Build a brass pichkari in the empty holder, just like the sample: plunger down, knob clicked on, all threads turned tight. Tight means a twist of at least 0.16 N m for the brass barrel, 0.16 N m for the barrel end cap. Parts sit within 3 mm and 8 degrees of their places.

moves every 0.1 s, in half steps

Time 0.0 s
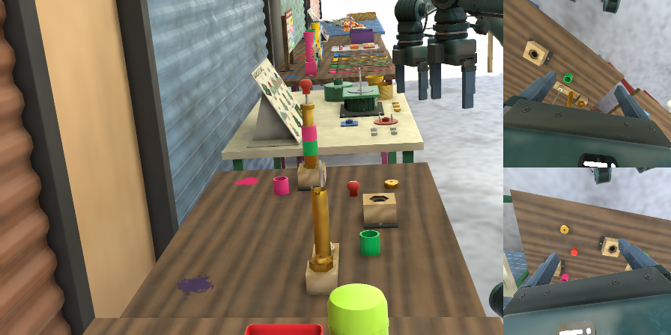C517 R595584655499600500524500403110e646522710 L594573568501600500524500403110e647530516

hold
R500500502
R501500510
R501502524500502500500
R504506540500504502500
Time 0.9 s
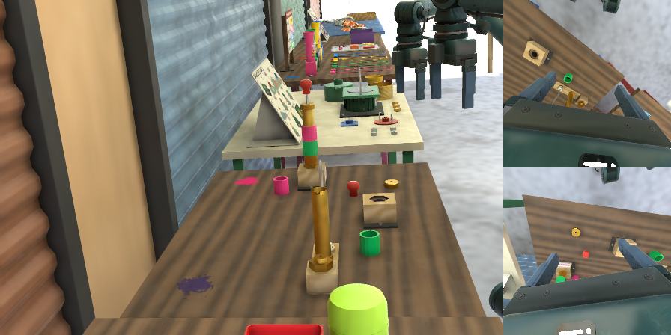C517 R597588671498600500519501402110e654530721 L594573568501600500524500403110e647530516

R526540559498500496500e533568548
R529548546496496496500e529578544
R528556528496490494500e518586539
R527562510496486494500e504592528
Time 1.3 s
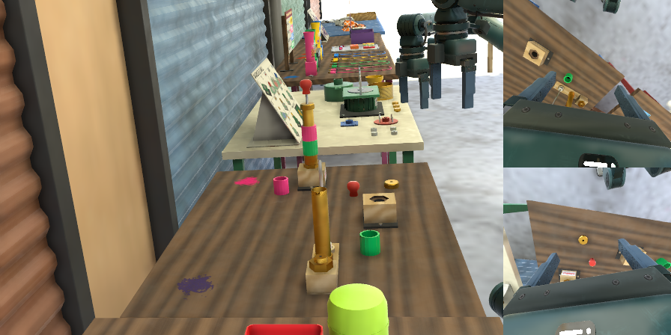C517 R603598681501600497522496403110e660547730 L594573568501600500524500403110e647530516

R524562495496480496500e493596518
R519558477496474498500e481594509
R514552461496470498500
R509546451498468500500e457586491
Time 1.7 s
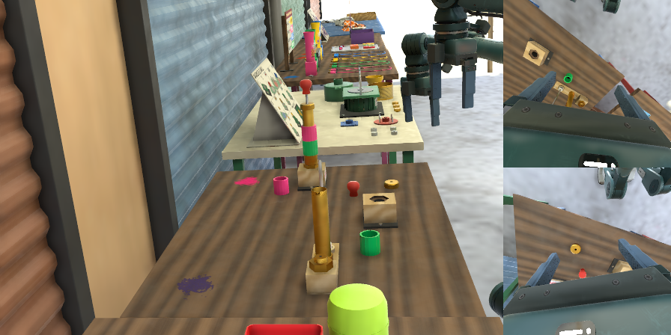C517 R607610676504600494539493408110e657567733 L594573568501600500524500403110e647530516

R507536445500466502500e453574483
R503526444500466506500e450560475
R501518446502468508500e450546471
R501514450502472508500e454536471
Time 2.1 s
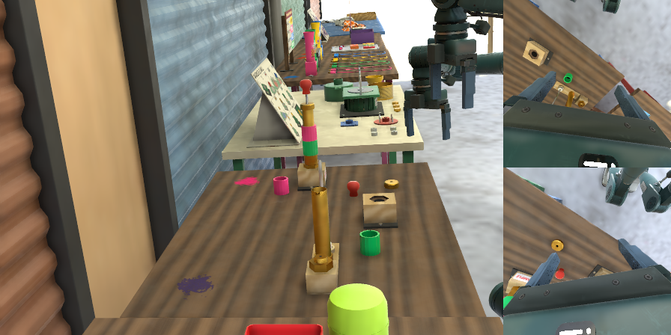C517 R608617665502600495561495421110e646581728 L594573568501600500524500403110e647530516

R501506456502476508500e460524474
R500504466502480506500e466516476
R499502478502486504500e477510483
R499502488500492502500e489508491
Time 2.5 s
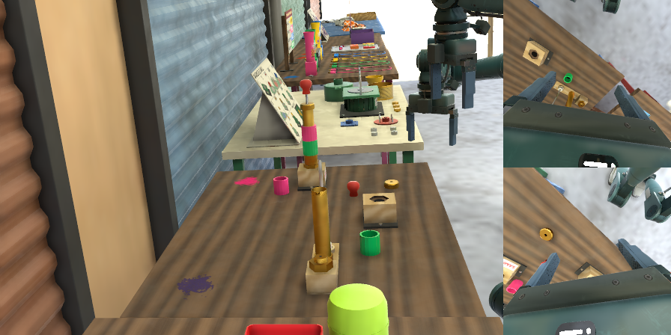C517 R608618657498600498572500431110e639585723 L594573568501600500524500403110e647530516

Re498502498
hold
R500498500500500500500
hold
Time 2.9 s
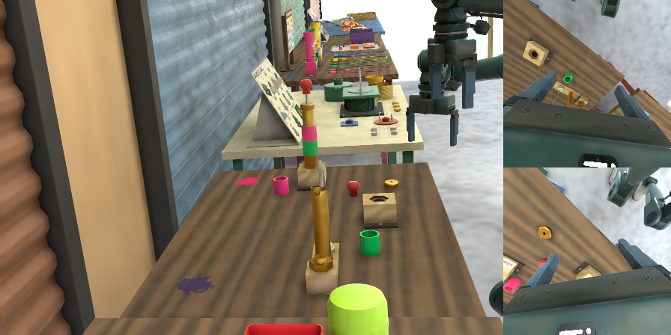C517 R608618657498600498573500432110e639585723 L594573568501600500524500403110e647530516

R500500500 B501500499
B507500492
B519500479
B534500464
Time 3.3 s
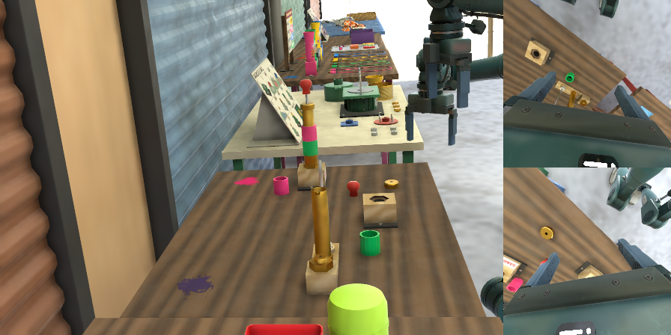C517 R606618658498600498571500430110e639585724 L590573570500600500521500402110e641530517

B547500451
B555499441
B560499435
B562498433
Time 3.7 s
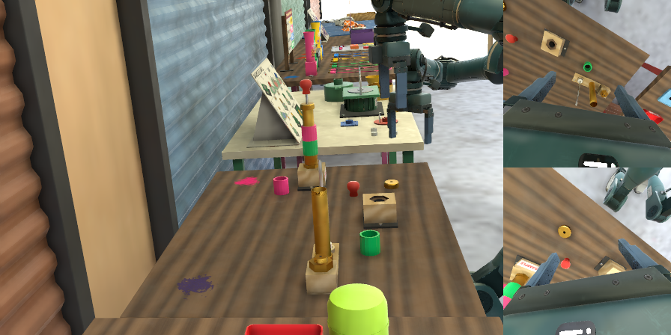C517 R594618670498600498558500419110e637585729 L563573585501600500505500400110e605530524

B560498436
B554499442
B545499450
B534500462
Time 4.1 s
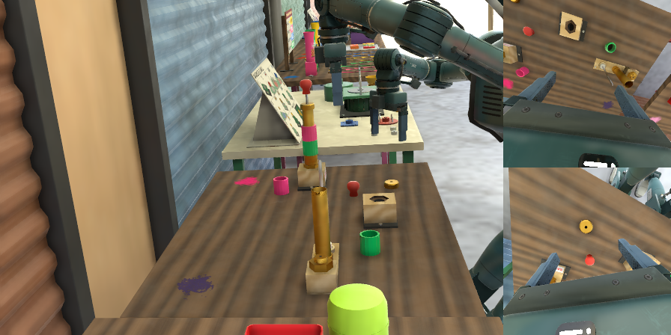C517 R584618684498600498543500410110e637585735 L538573607501600500487500401110e569530539

B520500478
hold
hold
R490502493502522498495e478504495 L497504476500484500493 B500500500
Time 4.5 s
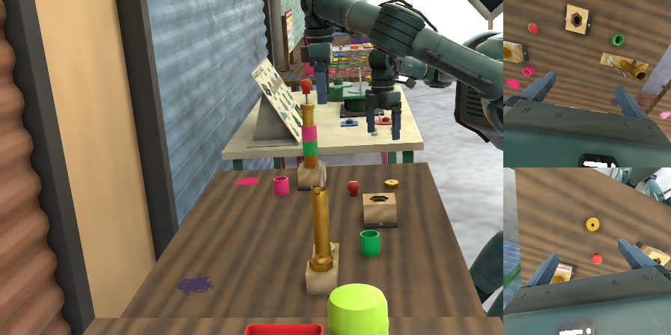C517 R582618688497600498540500408110e637585736 L534573612501600500483500401110e562530543

R473506484502546492487e451500491 L487514449500466500481
R456510473501570488500e431492486 L477524419500450500500
R452512467501584486489e425488480 L478528397500436500483
R450512465499590486500e433484480 L477528389502430500500
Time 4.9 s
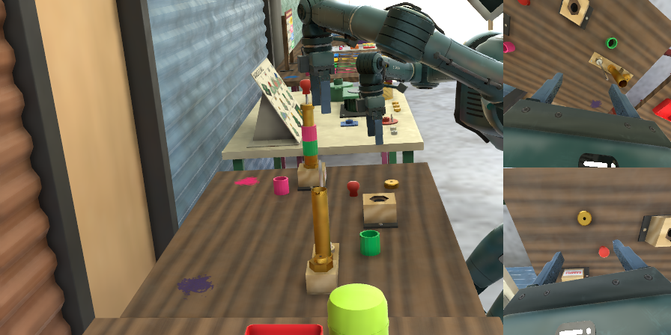C517 R574620683505600499493499400089e624584733 L530577596501600500518500402082e563532529

R446512465497594486491e441494478 L473532387502428500484
R446512463495594486500e446504475 L473538389500426500500
R446512461491592489492e456516475 L476544393500424500490
R444512461489592491500e467518478 L476556399500422500500
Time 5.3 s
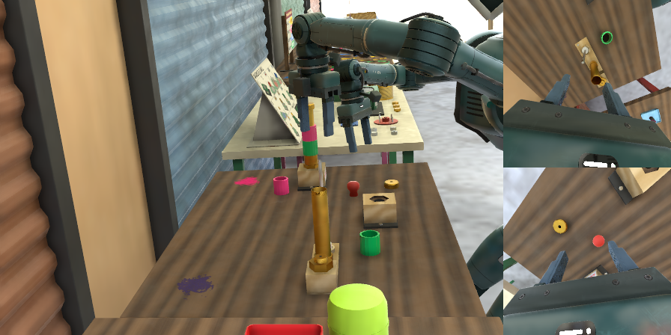C517 R562623675511599489431500428072e612585728 L524586572500600501567501426059e569536511

R444514463490592493493 L476570409500420500497
R442514467488594495500 L481586421498420500500
R440512474486594497496 L484596431500422500500
R439512484486592499500 L487602445500424500500
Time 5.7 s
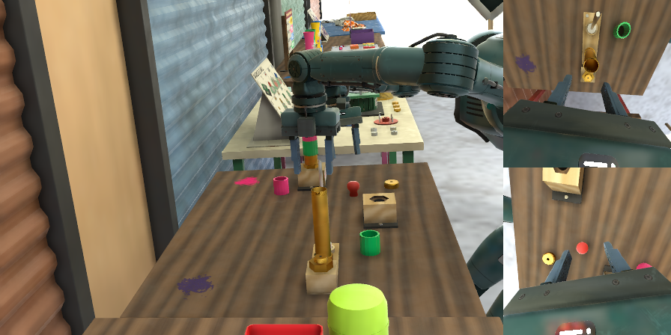C517 R550626668503597474401500488061e607588724 L520603555500600501597500476056e572544500

R437512492486594503497 L487606451500426500500e503532482
R436512502486594505500 L487606457500432500500
R439510512486592507500 L490596463500440500500
R437510524487592509500 L495574476500462500500
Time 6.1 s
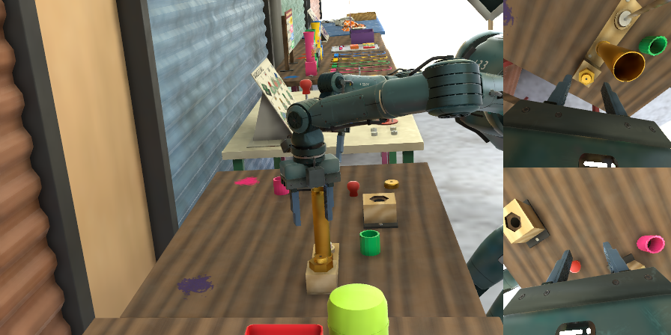C517 R536628668481594470416500554058e608591724 L517626545500600500597500526056e572551497

R438512532489594511500 L497550488500482500500
R438512542491594513500 L498526498
R441510546495592514500 L500512500
R443510548497592514500 L500504500
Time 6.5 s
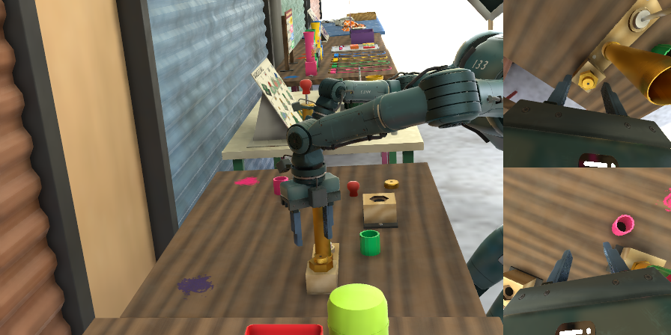C517 R523631677457589486470500595058e609594724 L517633544500600500594500534056e572554497

R443512550499594514500
R445512551501594516500
R447512553505594516500
R449510553507592514500
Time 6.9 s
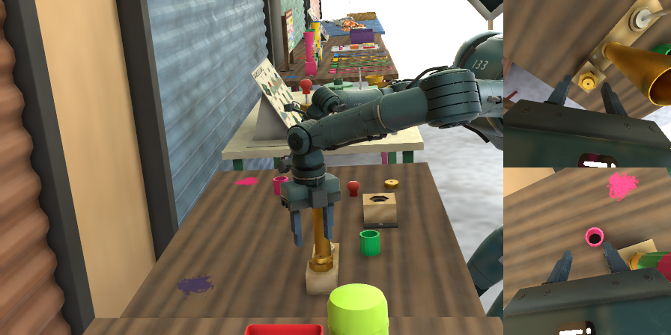C517 R511633688449584520537500593058e602598717 L517633544500600500594500534056e572554497

R455512549509588511500
R470522534506564508500e453496451
R485530517506536504500e472488474
R494522508504516502500e485486491
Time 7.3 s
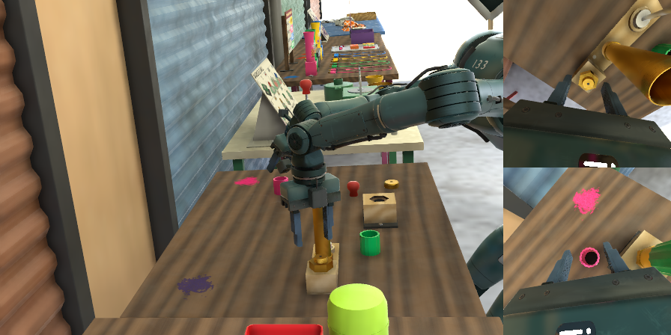C517 R504638696460579546576500565058e592598706 L517633544500600500594500534056e572554497

R498512502e494494496
R498502502500502500500e498494500
hold
hold
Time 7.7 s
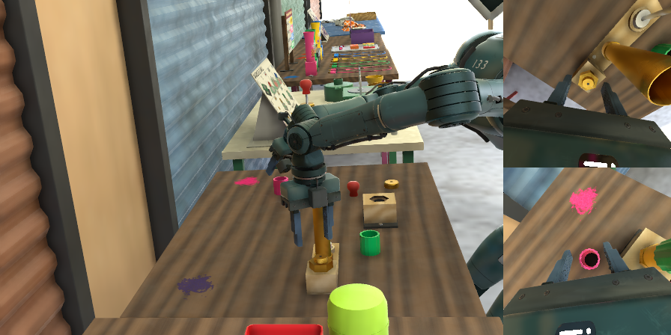C517 R504639696461579548577500563058e591597706 L517633544500600500594500534056e572554497

hold
hold
L509510489500496500500
L519522479500494500500e517522477
L515540483e511538479
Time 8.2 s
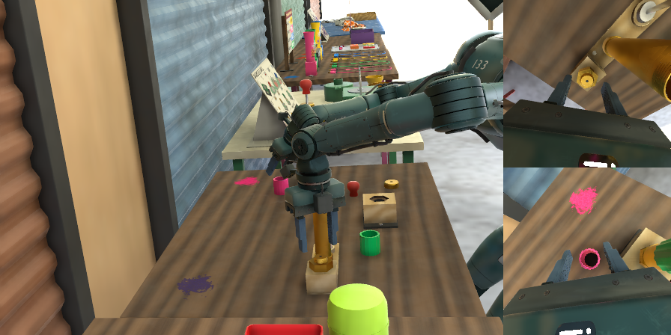C517 R504639696461579548577500563058e591597706 L519636541500600500593500536056e573556495

R500500500 L506548494500498500497
L500542498
L500528500
L500514500
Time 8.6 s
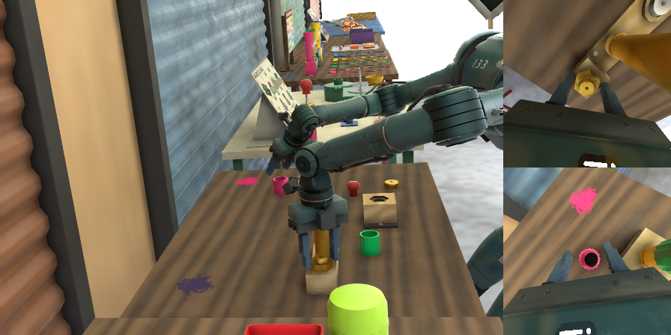C517 R504639696461579548577500563058e591597706 L520644541500600500593500536053e573561494

hold
hold
L500500500500500500479
hold
hold
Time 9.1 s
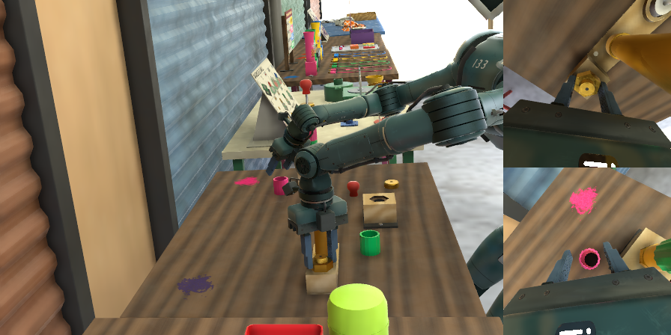C517 R504639696461579548577500563058e591597706 L520644541500600500593500537042e572561494

hold
hold
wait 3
L500474500
L502448500
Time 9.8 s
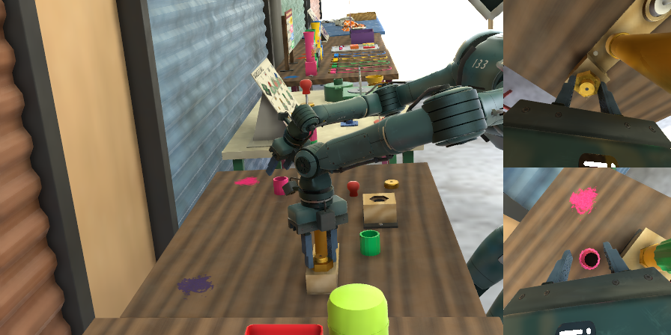C517 R504639696461579548577500563058e591597706 L520643541500600500593500537042e573561494

L504432506
L515430515
L538442540500502500500
L564456566e504472504
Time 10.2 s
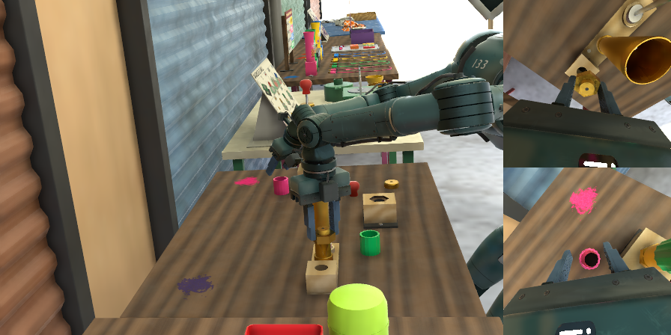C517 R504639696461579548577500563058e591597706 L524629545500600500593500536042e576557492

L579464581
L581464587
L580468591
L578474595
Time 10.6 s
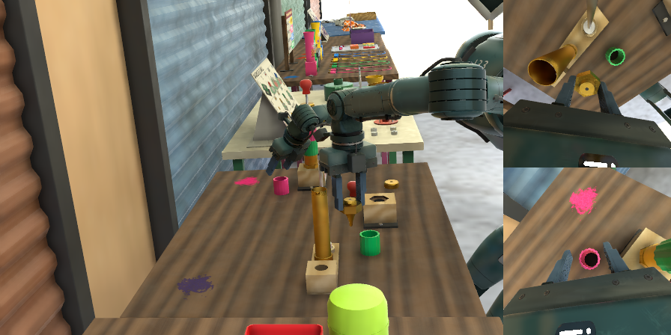C517 R504639696461579548577500563058e591597706 L541621563500600500593500536042e573551496

L572482604500502500500e458466567
L565490608e451466587
L555500613e448474599
L547510617e449484611
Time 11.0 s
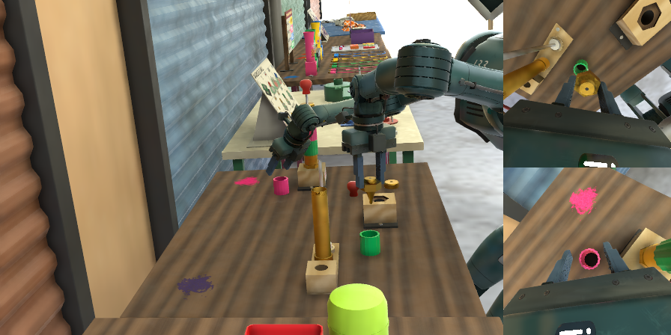C517 R504639696461579548577500563058e591597706 L555619586499600499594501535042e563544514

L537518620e455492621
L531522620e464502626
L529526620502502500500e472512626
L527526615e483514621
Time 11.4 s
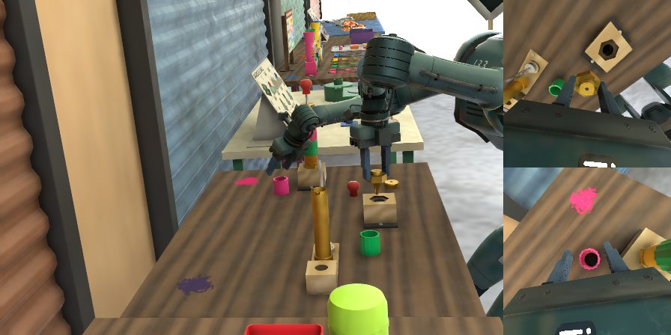C517 R504639696461579548577500563058e591597706 L563624611500600499594501534042e555544540

L519528581
L509528544
L501522518
L500512508
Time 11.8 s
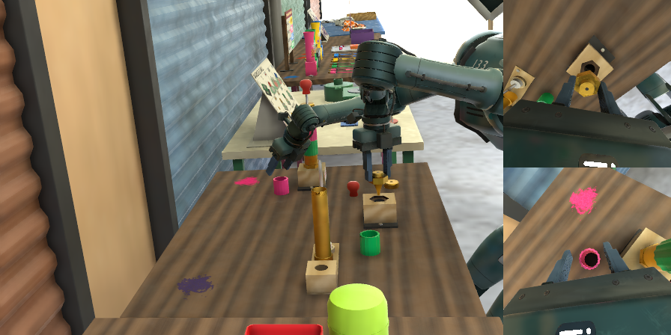C517 R504639696461579548577500563058e591597706 L565629623500600500594500534042e554547553

L500504504
hold
hold
L500498500
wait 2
L502508504500498500500
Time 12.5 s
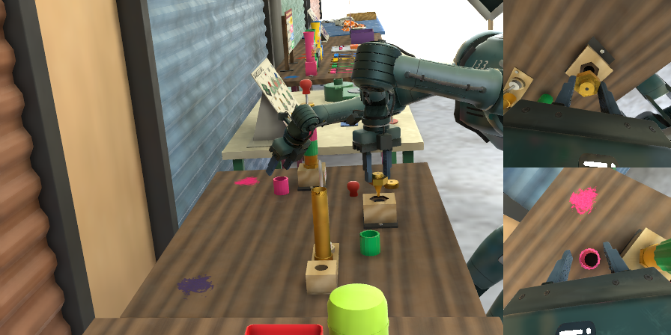C517 R504639696461579548577500563058e591597706 L565630623500600500594500534042e554548553

L504518508500496500500
L504526506500496500500
L500530504
L498534500
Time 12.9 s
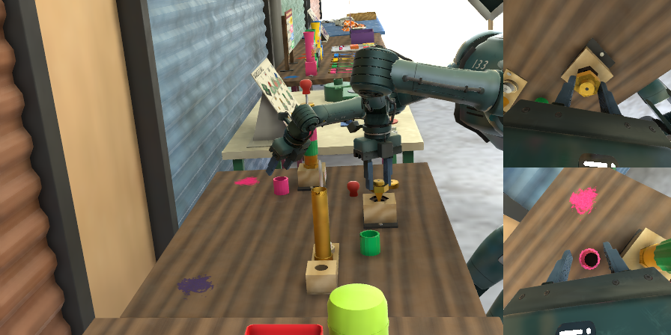C517 R504639696461579548577500563058e591597706 L566636624500600500593500536042e553550556

L500536500
L500532500
L500524500
L500512500
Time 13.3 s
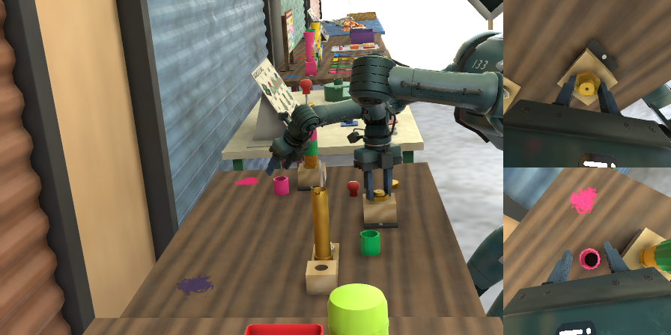C517 R504639696461579548577500563058e591597706 L566643624499600500593500536042e552554557

hold
hold
L500502500500500500515
hold
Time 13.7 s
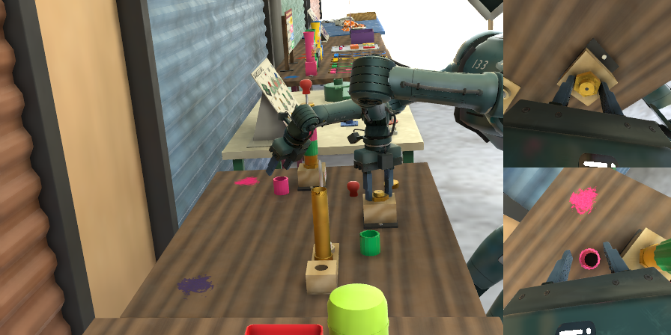C517 R504639696461579548577500563058e591597706 L566643624500600500593500536051e552555557

hold
hold
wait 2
L500474498
L495446490
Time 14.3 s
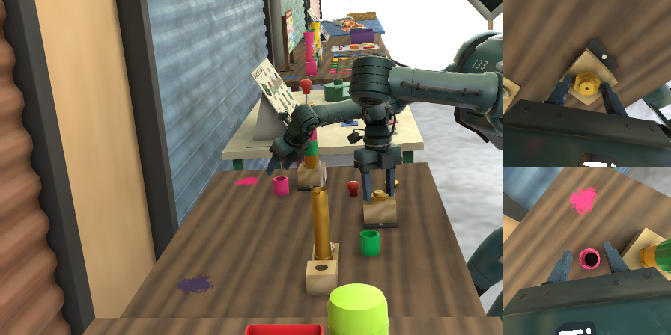C517 R504639696461579548577500563058e591597706 L566641624500600500593500536057e553554557

L480424471
L465412450
L458406436
L458408434498500498503e521456419
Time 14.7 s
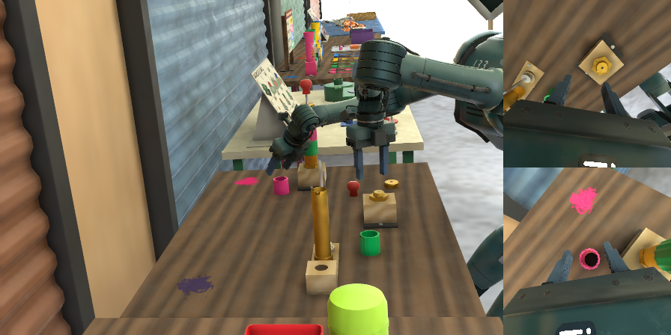C517 R504639696461579548577500563058e591597706 L559623615499600501593500536057e555545543

L456408435e525462424
L454410435500500500500e530468426
L452416429
L447426421
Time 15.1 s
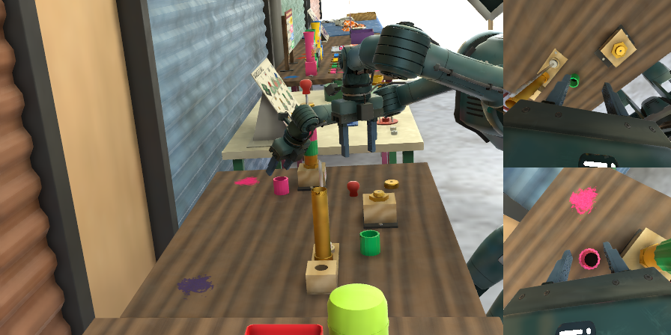C517 R504639696461579548577500563058e591597706 L549604600499600501593500536060e561538526

L441450411
L434474406
L432498402
L432518402e521526447
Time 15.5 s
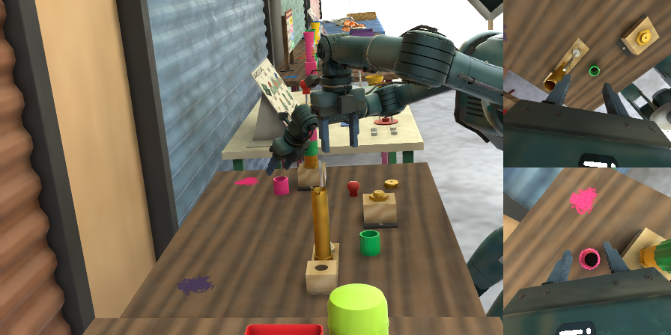C517 R504639696461579548577500563058e591597706 L536597580500600501593500536060e566541511

L434530406498502500500e517528455
L439534414e514528463
L460536442
L480534473
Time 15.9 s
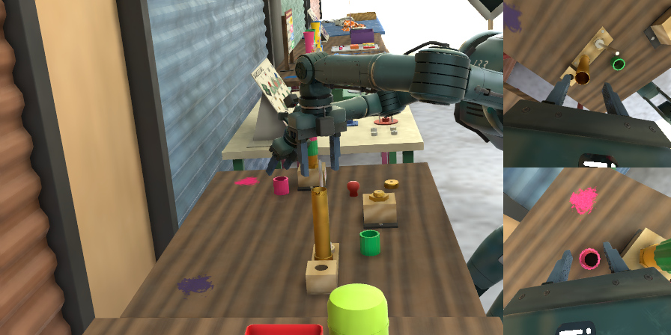C517 R504639696461579548577500563058e591597706 L524604563500600500594500535060e569547503

L494524492
L498512498
hold
hold
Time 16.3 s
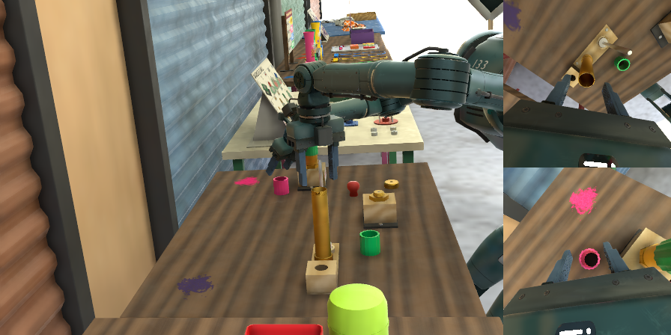C517 R504639696461579548577500563058e591597706 L523607562500600500594500535060e569548502

hold
L500500500
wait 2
L500518500
L500536498
L498548498
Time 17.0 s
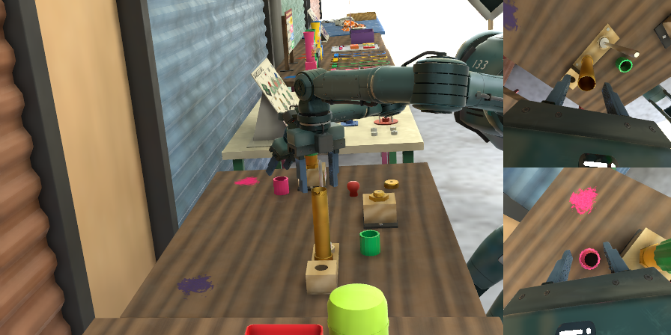C517 R504639696461579548577500563058e591597706 L523612562500600500594500535060e569550502

L500548498500500500485
L500540498
L500526498
L500512500
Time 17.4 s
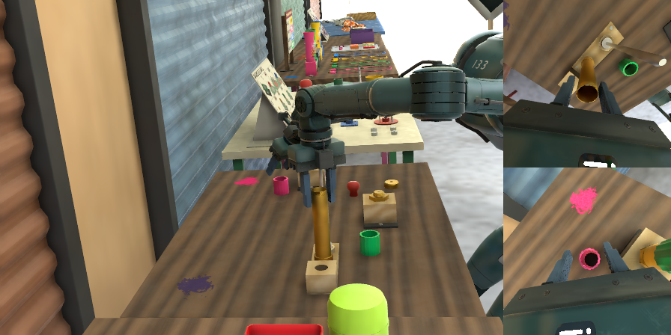C517 R504639696461579548577500563058e591597706 L523620561500600500594500535045e568553502

hold
hold
L500500500500500500479
hold
hold
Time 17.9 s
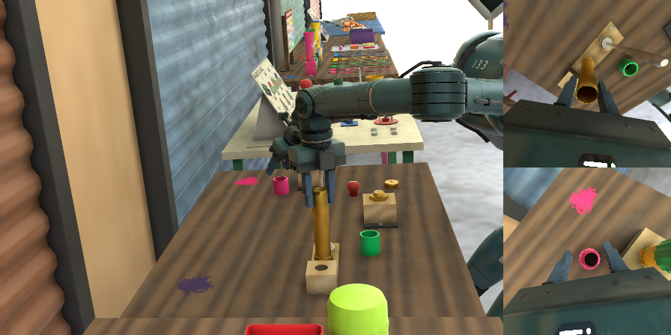C517 R504639696461579548577500563058e591597706 L523620561499600500594501535034e568553502

hold
hold
hold
L500476500
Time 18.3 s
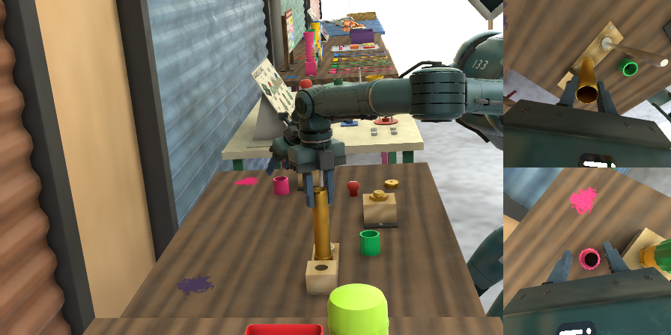C517 R504639696461579548577500563058e591597706 L523620561500600500594500535034e568553502

L502454502500496500500
L511440517500484500500e506466506
L526440534500468500500
L544446561500444502500
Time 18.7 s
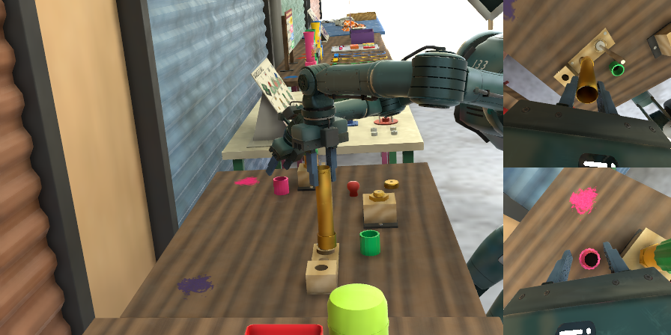C517 R504639696461579548577500563058e591597706 L527608566500600500586500551034e569548503

L559454579500424502500
L567458588502416500500
L568458590502414500500e491448555
L567458588502414500500e494444562
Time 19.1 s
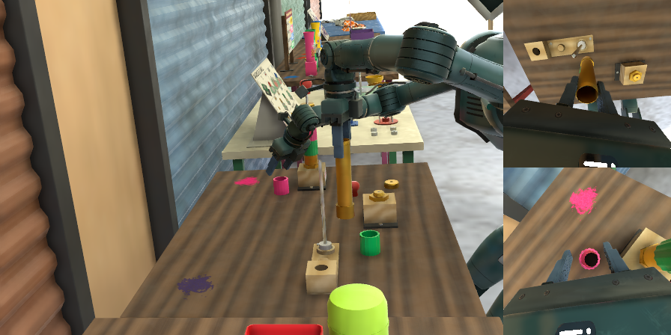C517 R504639696461579548577500563058e591597706 L541599585499600500540500592034e567538513

L568460590500414500500e498442570
L566466590502414500500e501444576
L564474592502414500500e505446582
L564488592502414500500e507450590
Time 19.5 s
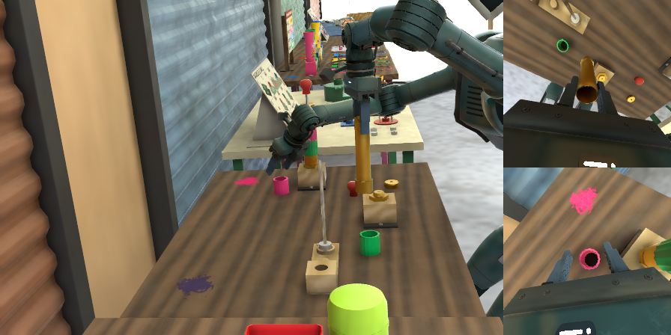C517 R504639696461579548577500563058e591597706 L555592605499600500478500598034e567526529

L562500594500414500500e512456597
L560510597502416500500e518462603
L554518591502422500500e522470599
L536524562502446500500
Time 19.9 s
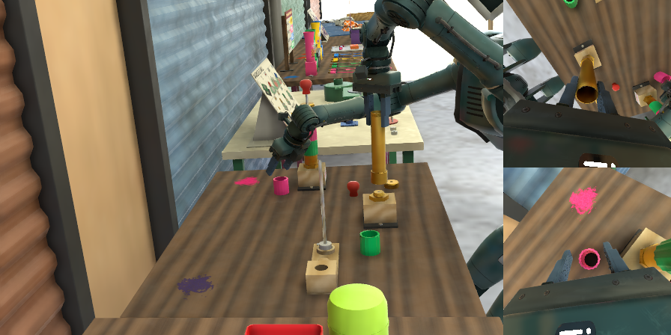C517 R504639696461579548577500563058e591597706 L567595624500600500428500570034e570518550

L518524533502472500500
L505518512500488500500
L500508504500494500500
L500502502
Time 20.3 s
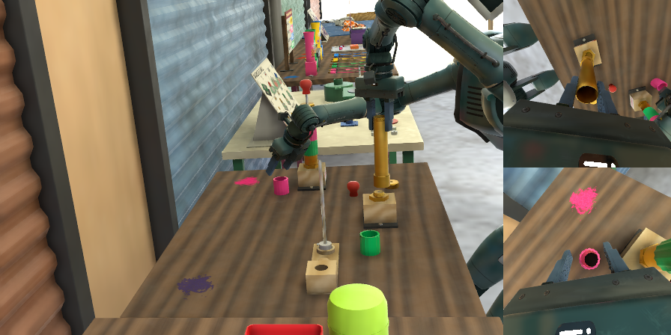C517 R504639696461579548577500563058e591597706 L569599627500600500422500563034e571518556

hold
hold
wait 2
L489504489
L481510479
